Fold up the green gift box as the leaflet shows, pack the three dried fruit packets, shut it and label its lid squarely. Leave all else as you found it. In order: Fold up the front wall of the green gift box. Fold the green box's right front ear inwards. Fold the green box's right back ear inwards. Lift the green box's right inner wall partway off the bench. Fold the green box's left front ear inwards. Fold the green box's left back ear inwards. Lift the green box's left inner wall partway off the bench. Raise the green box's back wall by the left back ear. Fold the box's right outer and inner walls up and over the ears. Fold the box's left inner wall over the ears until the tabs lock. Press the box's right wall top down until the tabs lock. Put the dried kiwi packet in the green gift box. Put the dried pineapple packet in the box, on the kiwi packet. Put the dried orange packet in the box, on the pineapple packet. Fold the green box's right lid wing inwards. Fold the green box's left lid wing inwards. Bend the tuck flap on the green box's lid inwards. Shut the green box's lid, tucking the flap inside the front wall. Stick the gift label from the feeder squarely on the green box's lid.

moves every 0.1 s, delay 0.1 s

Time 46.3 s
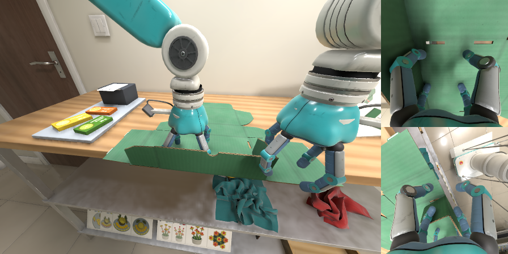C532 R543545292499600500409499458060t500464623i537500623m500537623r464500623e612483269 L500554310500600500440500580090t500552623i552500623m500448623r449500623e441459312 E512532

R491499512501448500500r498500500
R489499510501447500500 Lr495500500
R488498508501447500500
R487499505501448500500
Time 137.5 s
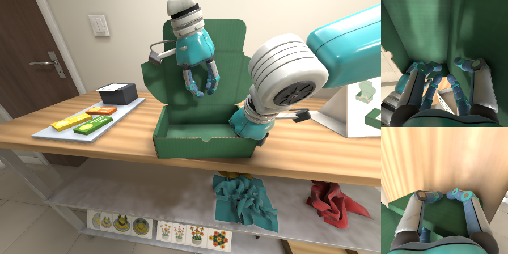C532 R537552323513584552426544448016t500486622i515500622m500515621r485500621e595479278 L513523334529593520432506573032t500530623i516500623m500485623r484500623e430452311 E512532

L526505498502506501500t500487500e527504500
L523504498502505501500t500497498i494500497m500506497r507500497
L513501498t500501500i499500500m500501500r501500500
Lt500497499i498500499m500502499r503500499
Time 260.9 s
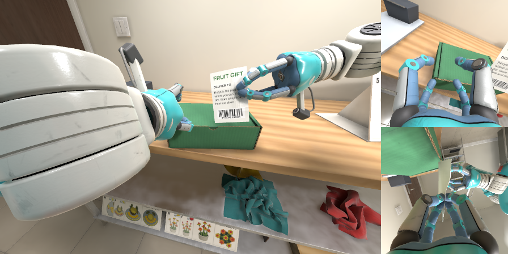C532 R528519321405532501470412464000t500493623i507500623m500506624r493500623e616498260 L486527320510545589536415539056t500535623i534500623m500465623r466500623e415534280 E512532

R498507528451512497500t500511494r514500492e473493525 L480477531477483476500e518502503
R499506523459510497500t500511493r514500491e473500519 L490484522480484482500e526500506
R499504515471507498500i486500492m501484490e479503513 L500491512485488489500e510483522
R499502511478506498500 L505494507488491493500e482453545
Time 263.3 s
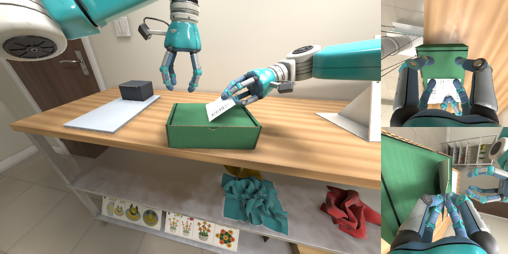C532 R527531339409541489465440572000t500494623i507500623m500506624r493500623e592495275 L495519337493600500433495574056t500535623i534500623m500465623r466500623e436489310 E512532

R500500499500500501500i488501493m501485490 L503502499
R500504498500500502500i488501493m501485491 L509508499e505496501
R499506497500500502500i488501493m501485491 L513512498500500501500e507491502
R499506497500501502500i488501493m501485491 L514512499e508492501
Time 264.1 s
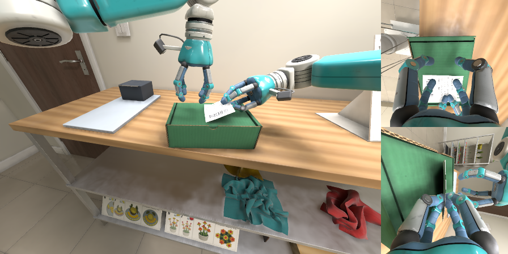C532 R527534338408537490468439572000t500494622i507500623m500506623r493500623e592498274 L504528336491600500433494574056t500535623i534500623m500465623r466500623e442484311 E512532

R499499499i488501493m502485491 L501499499
R499499499i488501493m502485491
Ri488501494m502485491
Ri488501494m502485491
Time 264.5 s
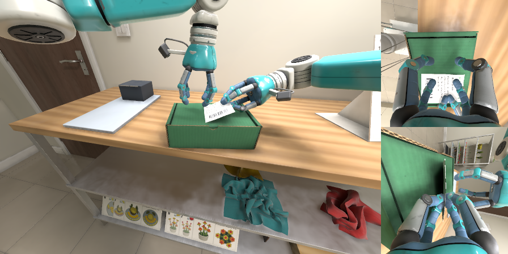C532 R527534338408537490468439572000t500494622i507500623m500506623r493500623e592499274 L505529336491600500433494574056t500535623i534500623m500465623r466500623e442484311 E512532

Ri488501494m502485491
Rt500508495i492501496m502489494r510500494
Ri492501496m502489494
Ri491501495m502489494 L500498499
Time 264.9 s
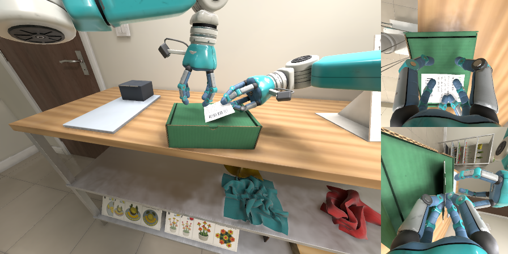C532 R527534338408537490468439572000t500494622i507500623m500506624r493500623e592499274 L505529336491600500433494574056t500535623i534500623m500465623r466500623e442484311 E512532

Ri492501496m500487493
Ri492501496
Ri492501496 L501500499
R499499500501499500500i492501496 L504505498
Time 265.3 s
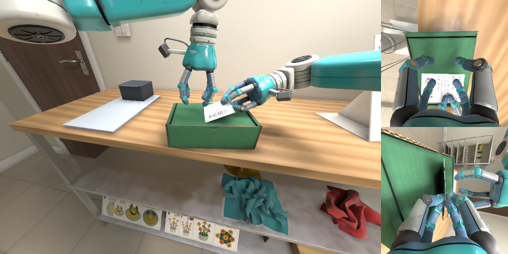C532 R527534338408537490468439572000t500494622i507500623m500506624r493500623e592499274 L505529336491600500433494574056t500535623i534500623m500465623r466500623e442484311 E512532

Ri492501496 L506510496
R499498499500499500500i492501496 L506511497
R500498499i492501496 L504509498
Ri492501496 L502507498
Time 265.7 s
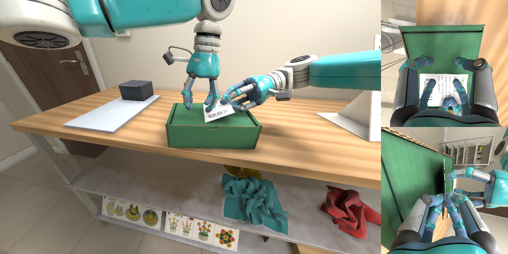C532 R526534338408537489467439572000t500494622i507500623m500506624r493500623e590498275 L508533336491600500433494574056t500535623i534500623m500465623r466500623e444487310 E512532

Ri492501496 L500506498
Ri492501496
Ri492501496 L500500499
Ri492501496
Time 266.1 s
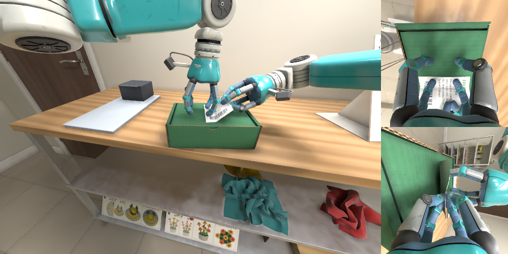C532 R526534338408537489467438572000t500494623i507500624m500506624r493500623e590498275 L508535335491600500433494574056t500535623i534500623m500465623r466500623e445488310 E512532

Ri492501496
Rt500507496i494501497m500490495r508500496
Rt500502499i498500499m500497498r503500499 L499502499r499500501
Rt500499500i501500500m500501500r499500500 L499504499
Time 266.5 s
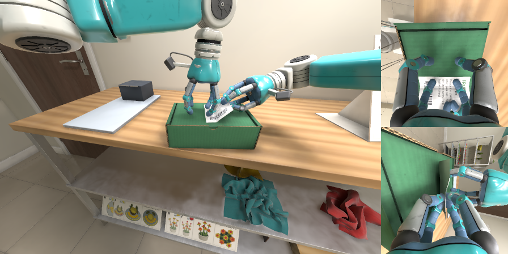C532 R526534338408537489467438571000t500493623i508500624m500507624r493500623e590498275 L508536335491600500433494574056t500535623i534500623m500465623r466500623e444488310 E512532

R500498499t500498500i502500500m500502500r498500500 L499504499
R500497499t500496500i503500500m500503500r496500500 Lr498500501
R500496500t500495500i504500500m500504500r495500500
R501496500t500485500i512500499m500514498r485500500
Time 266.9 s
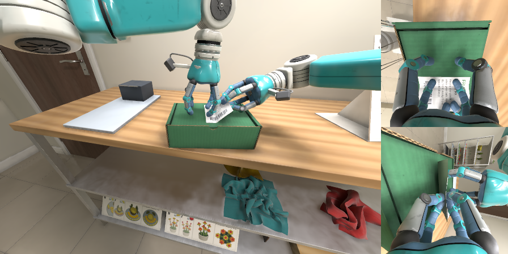C532 R526534338408537489467439572005t500492622i511500624m500510624r491500622e590498275 L508536336492600501433494574056t500535623i534500623m500465623r467500622e444488310 E512532

R501495500t500481501i512500500m500514499r481500501 Lr497500502
R502495500t500479502m500510500r479500502
R503495500t500478503i505500500m500505500r477500503
R503495500t500481503r480500503 Lr496500502
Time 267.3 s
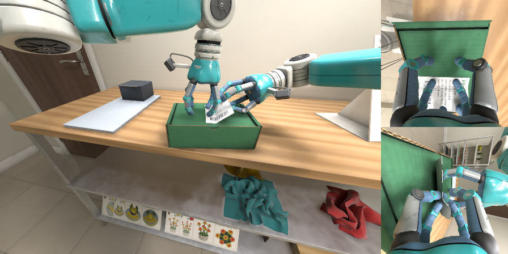C532 R526533338408537489467438571036t500473622i522500623m500522623r476500622e591498275 L508536335492600501433494574056t500535623i534500623m500465623r467500622e444488310 E512532

Rt500498501r494500502
Rt500507501r500500501
Rt500510500r503500501 Lr495500502
Rt500505500r504500500
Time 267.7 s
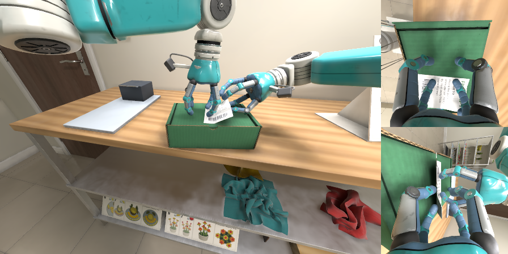C532 R526532339408537489467438571036t500474623i523500623m500523623r473500623e591498275 L508536336492600501433494574056t500535623i534500623m500465623r467500623e444488310 E512532

Rr502500500
Rt500503499i494500498m500494498r505500498 Lr494500502
Rt500506498i490500497m500491497r508500497
Rt500504500i496500500m500497500r504500500
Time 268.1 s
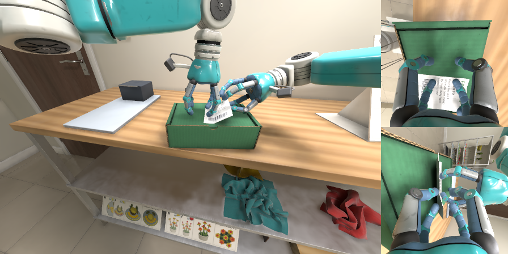C532 R526532338408537489467438571027t500478622i518500622m500519621r478500622e591498275 L508536336492600501433494574056t500535623i534500623m500465623r467500623e444488310 E512532

Rt500503501i498500502m500499502 Lr493500502
Rt500502501i499500502m500499502r501500502 Lr493500503
Rt500504501i496500501m500497501r503500501
Rt500504500i494500500m500495500r504500500
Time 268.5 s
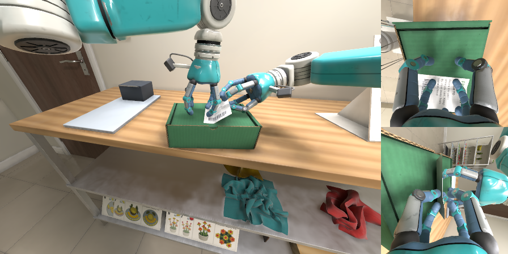C532 R526532338408537489467438571023t500482623i516500623m500517623r480500623e591498275 L508536336492600501433494574056t500535623i534500623m500465623r467500623e444488310 E512532

Rt500505500i494500500m500495500r505500500 Lr492500502
Rt500505500i494500499m500495500r505500500
Rt500505500i494500499m500495500r505500500
Rt500505500i494500500m500494500r505500500 Lr491500502
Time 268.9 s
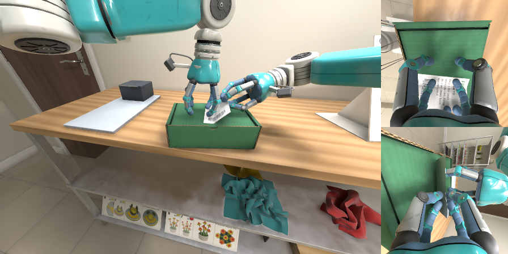C532 R526532338408537489467438571010t500488623i509500623m500511623r486500623e591498275 L508536336492600501433494574056t500535623i534500623m500465623r466500623e444488310 E512532

Rt500505500i495500500m500494500r505500500
Rt500506500i499500500m500494500r505500500 L499504500
Rt500507499i500500499m500494499r506500500
Rt500502499r506500500 Lr491500502
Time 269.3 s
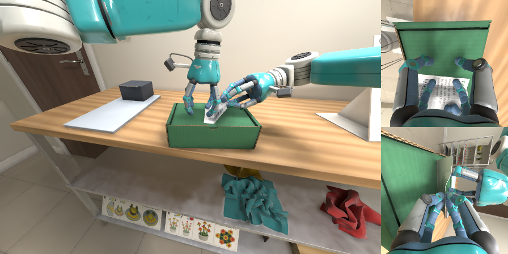C532 R526532338408537489467438571003t500491625i508500625m500508625r490500624e591498275 L508536336492600501433494574056t500535623i534500623m500465623r466500623e444488310 E512532

R500499500t500505497i494500497m500494497r503500498 L500499500500500500500
Rt500508495i488500494m500489494r508500495
Rt500510495i487500494m500488493r509500494 Lr492500501
Ri488500494
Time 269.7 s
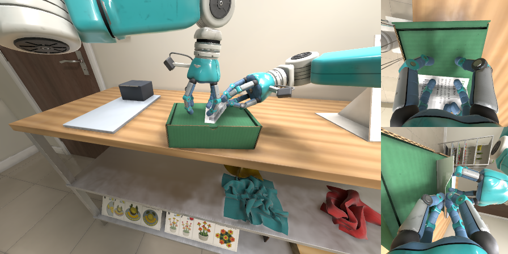C532 R526532338408537489467438572001t500492624i507500624m500506624r492500623e591498275 L508535336493600501433494574056t500535623i534500623m500465623r462500624e444488310 E512532

Rt500508496 Lr495500500
Rt500512493i483500490m500483489r514500491 L499498499r496500500
Ri482500489m500482489r515500491 L498494499499500501500r497500500
Rr515500491 L497491499r499500500
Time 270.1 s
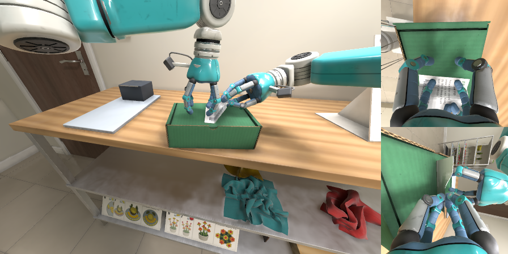C532 R526532338408537489467439572000t500494624i507500624m500506624r493500623e591498275 L507534335492600500433494574056t500535623i534500623m500465623r460500624e444488310 E512532

L497489499500500501500r504500500
R500499500500499500500 L497491499r505500499
R500500501500497500500t500508496i487500493m500487493r510500495 Lr505500499
R499501502500496500500m500487492
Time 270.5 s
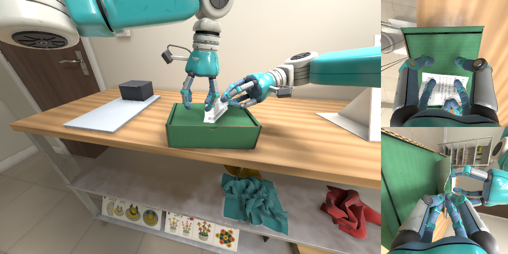C532 R526532339408537487465439571000t500494624i507500624m500506624r493500623e588497276 L506532335491600501433494574056t500535623i534500623m500465623r464500623e443486310 E512532

R498501502500495500500
R499501502500495500500i486500492r510500494
R499500501501496499500
hold
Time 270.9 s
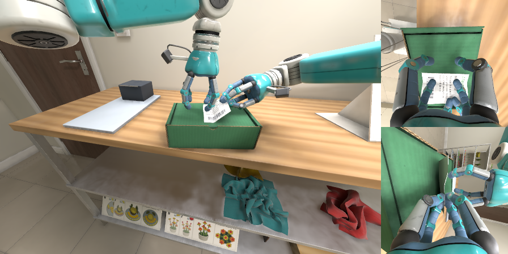C532 R526533340409537481461438568000t500494624i507500624m500506624r492500623e574493280 L506532335491600500433494574056t500535623i534500623m500465623r465500623e443486310 E512532

L500498499
hold
hold
hold
